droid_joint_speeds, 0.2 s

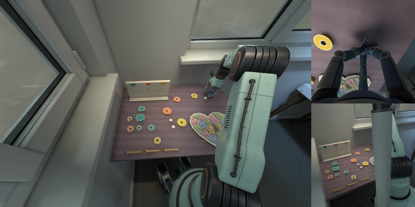R joints 43 39 76 9 56 84, 422 -404 49, 1 0 -100, -66 -75 0, 7, tips 0 -11 147, 10 6 147, -11 6 147. Torso joints 150. Base. Camera 53 183 632, 57 -21 -79, -35 -94 0

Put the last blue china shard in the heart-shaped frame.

[0.09, -0.49, 0.73, 0.05, -0.22, -0.39, 1.00, 0.000, 0.000, 0.000, 0.000, 0.000, 0.000, 0.000, 0.000, 0.000, 0.000, 0.000, 0.000, 0.00]
